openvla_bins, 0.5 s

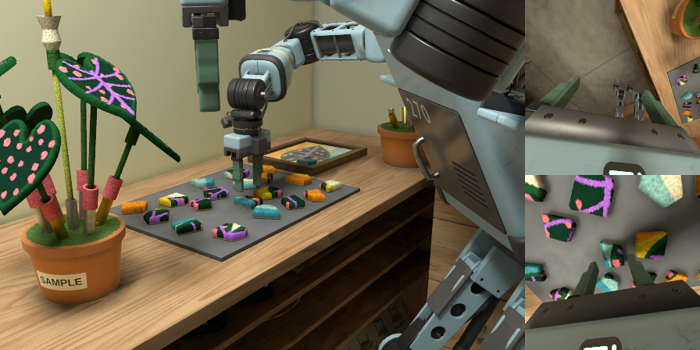R -33 19 1334, 1 96 29, 65 -22 73, 53. L -62 -95 648, 2 95 30, -13 -29 95, 110. Base. Camera 470, -2 -96 -29

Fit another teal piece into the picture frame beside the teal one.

129 152 135 129 129 126 122 128 128 128 128 128 128 255 128 128 128
